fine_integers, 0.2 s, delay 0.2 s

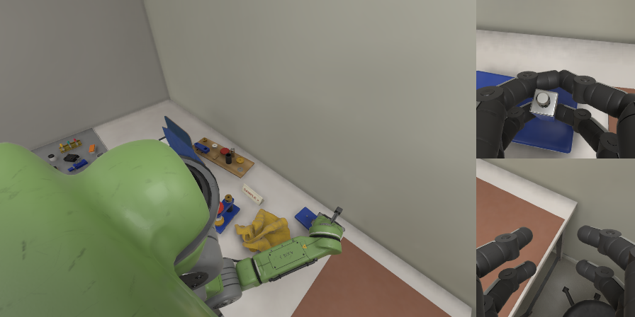R 493 -422 1121, 58 39 -71, 56 -83 0, 40, tips 18 -28 146, 18 28 147, -18 28 147, -18 -28 147. L 577 104 922, 69 12 -71, 17 -99 -1, 0, tips 18 7 141, 18 -2 140, -18 -21 148, -18 5 143. Base. Head 51 45. Camera 84 63 1639, 44 55 -71, 78 -63 0
49292,-42171,112133,-25977,-8044,-10633,3973,1842,-2796,14639,1842,2778,14653,-1842,2777,14653,-1842,-2770,14653,57679,10404,92232,-28322,-2299,-11586,0,1842,696,14100,1842,-240,13982,-1842,-2068,14776,-1842,531,14287,0,0,0,8868,7894

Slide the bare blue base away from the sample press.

49253,-42255,112111,-25968,-8039,-10637,4000,1842,-2825,14706,1842,2804,14595,-1842,2803,14595,-1842,-2811,14592,57727,9860,92314,-28417,-2389,-11654,0,1842,1230,14310,1842,-774,14317,-1842,-163,14186,-1842,180,14224,0,0,0,8860,7893
